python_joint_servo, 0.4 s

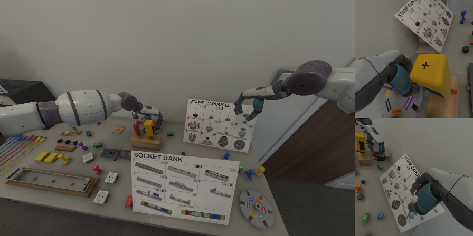R joints 134 77 -113 120 -98 51 -158, 637 -327 1086, -1 1 -100, 90 43 -1, 35, tips 21 30 153, 34 86 154, 9 86 155. L joints 102 49 -98 95 89 -38 -11, 756 152 894, 0 0 -100, -58 82 0, 34, tips 21 -31 153, 33 -85 155, 9 -85 155. Torso joints 488. Base. Head 0 42. Camera 195 0 1459, 74 0 -67, 0 -100 0
right.servo_j([2.337, 1.338, -1.969, 2.097, -1.717, 0.895, -2.765])
right.gripper.move(0.035)
right.move_thumb(0.021, 0.030, 0.153)
right.move_index(0.034, 0.086, 0.154)
right.move_middle(0.009, 0.086, 0.155)
left.servo_j([1.788, 0.856, -1.714, 1.659, 1.560, -0.671, -0.200])
left.gripper.move(0.034)
left.move_thumb(0.021, -0.031, 0.153)
left.move_index(0.033, -0.085, 0.155)
left.move_middle(0.009, -0.085, 0.155)
torso.move(0.488)
base.move(0.000, 0.000, 0.000)
head.move(0.000, 0.734)

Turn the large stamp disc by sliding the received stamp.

left.servo_j([1.787, 0.857, -1.713, 1.660, 1.560, -0.671, -0.205])
left.gripper.move(0.029)
left.move_thumb(0.021, -0.034, 0.153)
left.move_index(0.033, -0.081, 0.155)
left.move_middle(0.009, -0.081, 0.155)
